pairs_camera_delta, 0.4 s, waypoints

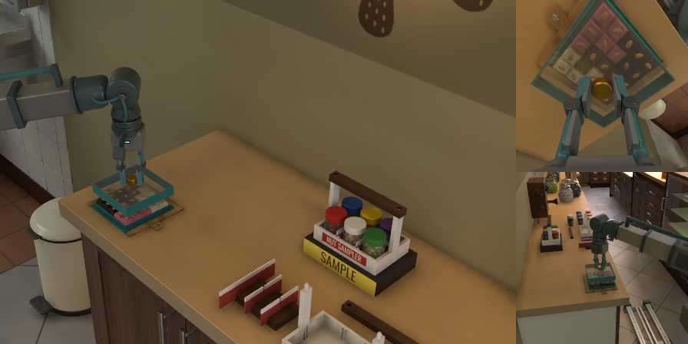R -288 13 1689, -2 84 54, -100 -2 1, 25. Base. Camera 1023, 2 -84 -54

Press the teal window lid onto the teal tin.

position x=-4 y=+11 z=+6 rotation rx=+0.0 ry=+0.0 rz=+0.1 grip=-11 | base forward=+0 left=+0 turn_left=+0.0
